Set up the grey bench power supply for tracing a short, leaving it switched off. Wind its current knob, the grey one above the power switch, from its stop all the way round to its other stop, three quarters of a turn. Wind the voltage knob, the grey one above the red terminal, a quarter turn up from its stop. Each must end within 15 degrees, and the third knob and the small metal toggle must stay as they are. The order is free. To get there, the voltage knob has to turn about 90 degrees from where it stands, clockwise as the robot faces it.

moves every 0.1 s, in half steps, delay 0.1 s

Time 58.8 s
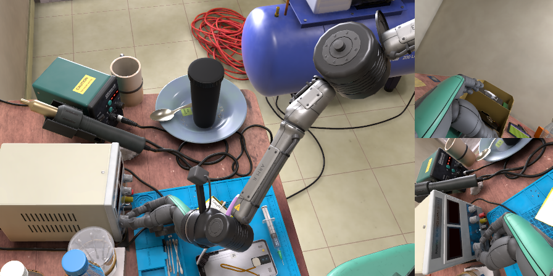C554 R468697348405530491511558581004t515533624i516559625m506544574r490541566l478539559e559624379 L578662244407519530536541584096t515512623i521394624m504394625r487393622l472396602e710646270

R500500500496500500500t499500500i499500500
R499500502484502502500t501511496i502489496m500500499r500500499l501501499
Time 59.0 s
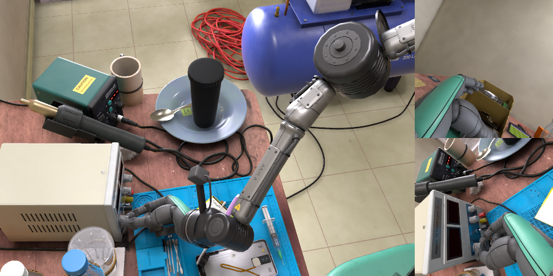C554 R468697348405529491511559580004t515533624i516559626m506544574r490541566l478539559e559624379 L578662244407519530536541584096t515512623i521394624m504394625r487393622l472396602e710646270

R500500500468504503500t503523492i504479491m500500497r500500497l501501497
R500500500447508505500t504530487i505473486
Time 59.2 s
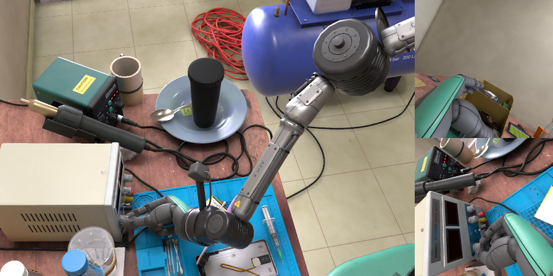C554 R468697348405528490511564576002t515534624i516558625m506544573r490541565l479539559e559624381 L578662244407519530536541584096t515512623i521394624m504394625r487393622l472396602e710646270

R501502503430510504500m500500497r500500497
R501502503422512503500t505529487i503473486m500500497r500500497l501500498
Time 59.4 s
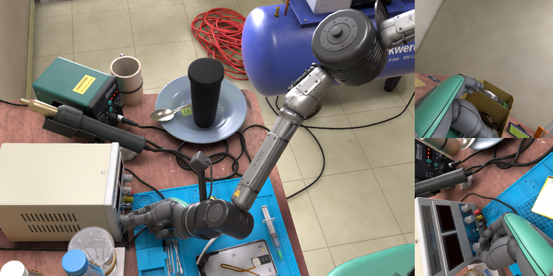C554 R468697348404523487512582555000t512535623i518557625m506544571r490541563l479540557e559622388 L578662244407519530536541584096t515512623i521394624m504394625r487393622l472396602e710646270

R501500503419512501500m500500497l501500498
R502502501419512501500t510529487m500500497r500500497l500500498
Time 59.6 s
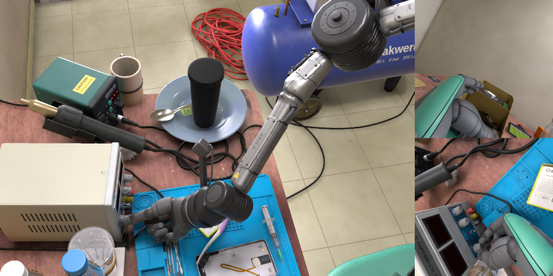C554 R468697348403520486513592537000t510536623i518556624m506544569r490541561l479540556e559621392 L578662244407519530536541584096t515512623i521394624m504394625r487393622l472396602e710646270

R501502498419512499500i503475487m500500497l500500498
R501500498418512497500t513529487m500500497r500501497l500500498
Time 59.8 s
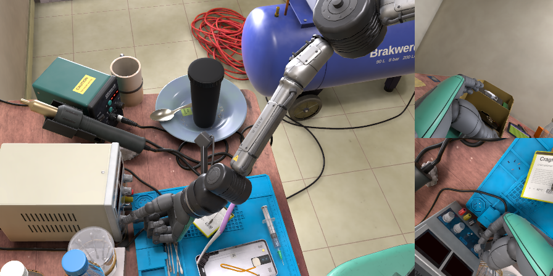C554 R468698348402515485515599501000t508536623i518554624m506544567r490540560l479540554e561619400 L578662244407519530536541584096t515512623i521394624m504394625r487393622l472396602e710646270

R502498496419510495500
R502498496419510495500t517529487i503477488m500500497r500501498l500501498
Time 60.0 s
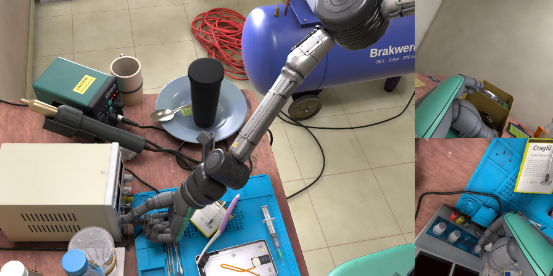C554 R468698348402513485516595473000t507536623i518555624m506544566r490541558l479540553e563619404 L578662244407519530536541584096t515512623i521394624m504394625r487393622l472396602e710646270

R502498496418510492500
R502496496421516485500
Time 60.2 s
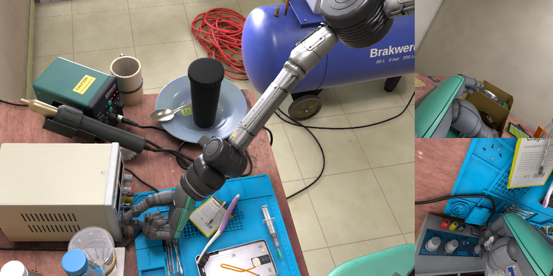C554 R468698348402511485518583447000t507536623i518555624m506544564r490541557l478541552e567622406 L578662244407520530536541584096t515512623i521394624m504394625r487393622l472396602e710646270

R502494496423522477500t519529487m500501499r500501499l500501499
R502492496424524469500
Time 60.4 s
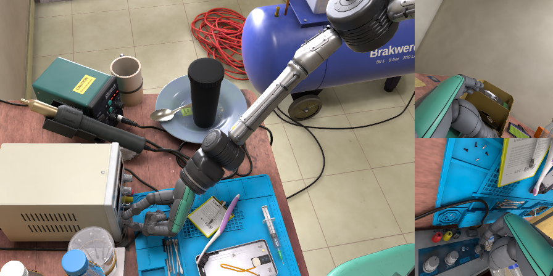C554 R468698348402516489519564425000t507537623i517555624m506544563r490542557l478541551e569624406 L578662244407520530536541584096t515512623i521394624m504394625r487393622l472396602e710646270

R501492498427522463500
R498492499426516459500
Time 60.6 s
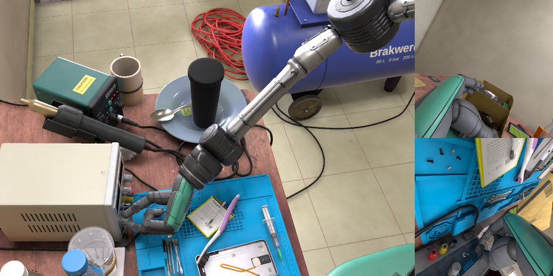C554 R468698348403523491519546413000t509536623i517556625m506545563r490542556l478541551e569624407 L578662244407519530536541584096t515512623i521394624m504394625r487393622l472396602e710646270

R497492501428510459500t518529486r499501499
R499494502441504465500
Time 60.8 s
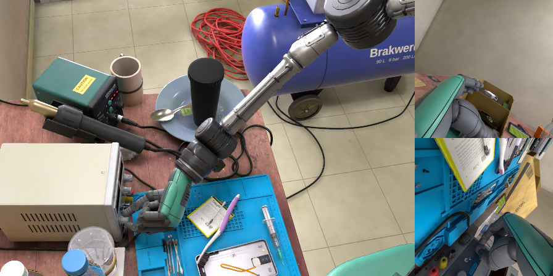C554 R468697348408537486519512403000t512536623i517557625m506545563r490542556l478542551e566621405 L578662244407519530536541584096t515512623i521394624m504394625r487393622l472396602e710646270

R499498502459500473500
R500500500477500483500
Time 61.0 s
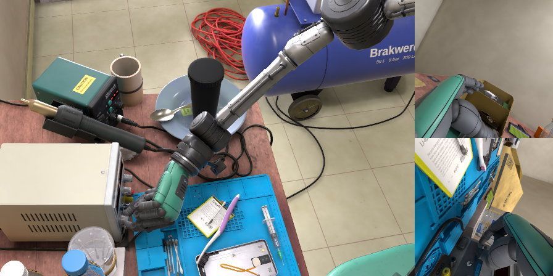C554 R468697348411542481520498402001t516535624i516557625m506545563r490543556l478542551e565621404 L578662244407519530536541584096t515512623i521394624m504394625r487393622l472396602e710646270

R502504501486500492500
R503504499493500495500
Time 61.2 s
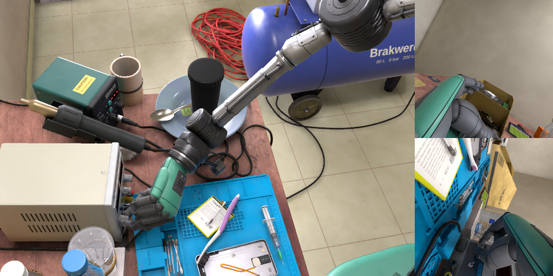C554 R468696348413545478519489402001t518535624i516557625m506545563r489543556l478542551e564621402 L578662244407519530536541584096t515512623i521394624m504394625r487393622l472396602e710646270

R503504499497500497500t507522491i504481492
R501504498499500497500t502508498i501493498
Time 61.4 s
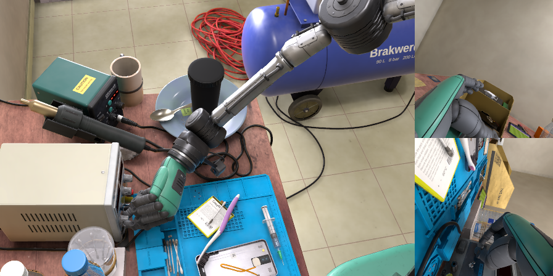C554 R468696348414545477519487403001t519535624i518557625m506545563r489543556l478542551e564621402 L578662244407519530536541584096t515512623i521394624m504394625r487393622l472396602e710646270

R503506499499500497500t499500500i499500500
Rt499499500i495501500
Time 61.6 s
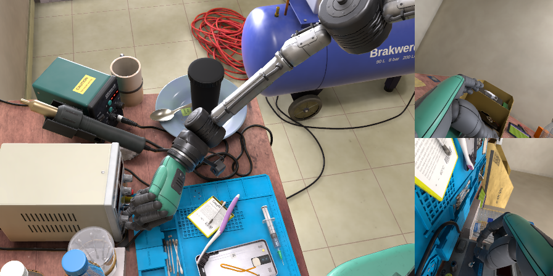C554 R468697348414546477519486403002t518534624i518558626m506545563r489543556l478542551e564621402 L578662244407519530536541584096t515512623i521394624m504394625r487393622l472396602e710646270

Rt500498499i498502499
Rt501498499i499502499
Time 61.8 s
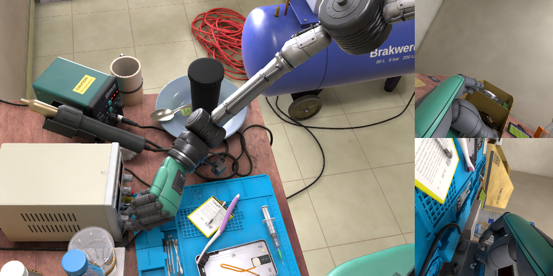C554 R468697348414546477519486403004t517533624i517559625m506545563r489543556l478542551e564621402 L578662244407519530536541584096t515512623i521394624m504394625r487393622l472396602e710646270

Rt500495500i498506500m500500502r500499501l500499501
Rt499494500i499507500m500501504r500499502
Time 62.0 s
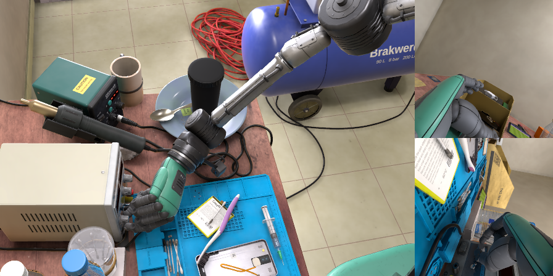C554 R468697347414546477519486403006t518532623i517560625m506545563r489543556l478542551e564621402 L578662244407519530536541584096t515512623i521394624m504394625r487393622l472396602e710646270

R502500501501500503500t498496501m500500505r500498506l501498505
R507500499515500511500i499503500m500498508r500499504l501499504
